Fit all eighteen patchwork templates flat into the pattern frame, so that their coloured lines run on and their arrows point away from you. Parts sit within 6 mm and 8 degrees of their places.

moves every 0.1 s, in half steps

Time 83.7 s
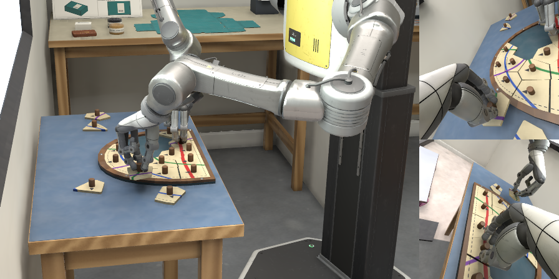C522 R485661663500600500484500401023t515531634i526570635m507570635r489544566e461547740 L465655600500600499581500442006t517460634i526439635m507437635r489454564e571609573

R490460512500506500500r500500505 L501492608500446500500t499495499
R476466525500512500500r500500503 L500496626500436500500t499495498m500502499
R462472537500520500500 L501500634500432500500t499495498
R446484552500528500500 L499504632500432502500t499495498
R434492564500536500500 L499508620498438502500t499495499
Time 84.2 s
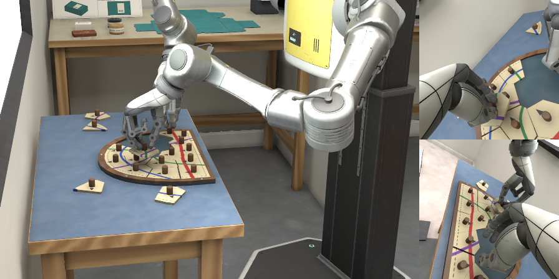C522 R477654670500600499470499405030t515527634i526574635m507573635r489544571e461540749 L465654630500600500600500492006t517460634i526439635m507437635r489454563e563622581

R424498574500540500500e492502570 L501518599498448502500t499495499
R418500577502544500500e496502570 L501524577500460500500t499495499
R416498578502544500500e498504569 L503526550500474498500t499495498
R414498578500544500500e500506569 L501524530500484498500t499495498
R414498578500544502500e503504562 L502514514t499495498
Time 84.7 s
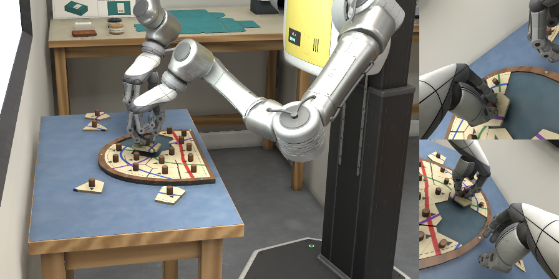C522 R455653689501600499437500422030t515527634i526574635m507573635r489544571e460541769 L464659648500600500597500524006t517460634i526439635m507437635r489454563e552633595

R415500580502546502500e505506554 L501506506498498500500t499495499
R416500578502546502500e505506550 Lt499496499
R416498578500544500500e506506544 Lt499495499
R420502573500542502500 Lt499495498
R427506568500538502500 Lt499495498
